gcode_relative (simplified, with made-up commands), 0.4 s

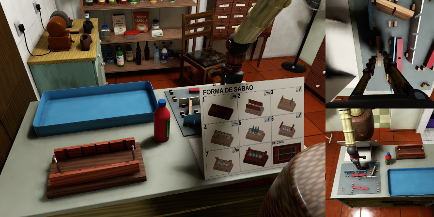R 598 -103 72, -1 1 -100, 98 -21 -1, 23. Base. Camera -14 502 678, 71 -35 -61, -44 -90 1

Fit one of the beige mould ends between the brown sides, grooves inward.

G91 G1 X-0.8 Y0.3 Z-16.9 A-0.4 B0.1 C0.0 S23.4
